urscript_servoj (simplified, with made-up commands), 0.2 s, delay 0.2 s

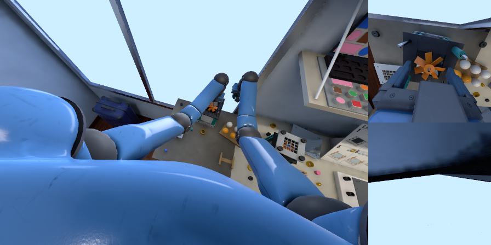R joints -4 39 64 -1 -86 3, 718 -174 191, 29 0 -96, 1 -100 0, 15. L joints -25 40 60 0 -101 18, 605 -34 177, 0 0 -100, -13 -99 0, 91. Torso joints 766. Base. Camera 91 17 871, 43 12 -89, 28 -96 0
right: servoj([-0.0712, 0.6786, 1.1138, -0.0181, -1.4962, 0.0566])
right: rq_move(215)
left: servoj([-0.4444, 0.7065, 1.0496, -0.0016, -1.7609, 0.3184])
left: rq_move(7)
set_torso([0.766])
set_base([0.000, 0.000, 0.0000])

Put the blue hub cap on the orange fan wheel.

right: servoj([-0.1254, 0.6651, 1.1905, -0.0255, -1.5600, 0.0797])
right: rq_move(255)
left: servoj([-0.4128, 0.6260, 1.3562, -0.0263, -1.9032, 0.2684])
left: rq_move(116)
set_base([0.000, 0.000, 0.0001])
